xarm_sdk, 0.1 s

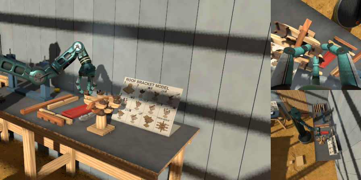R 632 118 249, -1 1 -100, -76 65 1, 36, tips 0 -25 152, 24 14 152, -23 13 152. Base. Camera 697 -1312 696, 14 95 -29, 99 -13 7
arm.set_servo_cartesian([632.1, 118.1, 249.2, 179.3, -0.1, -130.7])
arm.set_gripper_position(206)
arm.move_thumb(0.0, -24.9, 152.3)
arm.move_index(23.7, 13.7, 152.0)
arm.move_middle(-22.9, 13.2, 152.4)
base.move(0.0, 0.0, 0.0)

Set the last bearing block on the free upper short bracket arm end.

arm.set_servo_cartesian([631.8, 119.0, 233.7, 180.0, 0.3, -131.4])
arm.set_gripper_position(119)
arm.move_thumb(0.0, -21.1, 151.0)
arm.move_index(16.7, 11.2, 149.4)
arm.move_middle(-15.5, 10.5, 149.5)
